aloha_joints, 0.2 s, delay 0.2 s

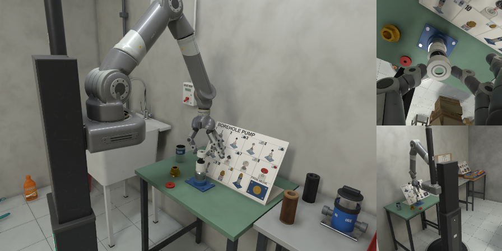R joints -18 38 -11 119 -1 31 49, 502 43 184, -5 -8 -100, 59 -81 4, 43, tips 0 -35 176, 30 94 176, 0 31 178, -30 105 172. Torso joints 937. Base. Camera -174 -838 659, 53 79 -30, 84 -55 4
[-0.318, 0.668, -0.200, 2.076, -0.024, 0.546, 0.859, 0.28, 0.000, -0.035, 0.176, 0.030, 0.094, 0.176, 0.000, 0.031, 0.178, -0.030, 0.105, 0.172, 0.937, 0.000, 0.000, 0.000]

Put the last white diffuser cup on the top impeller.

[-0.315, 0.676, -0.195, 2.084, -0.012, 0.518, 0.863, 0.18, 0.000, -0.027, 0.174, 0.030, 0.094, 0.176, 0.000, 0.020, 0.175, -0.030, 0.108, 0.170, 0.936, 0.000, 0.000, 0.000]
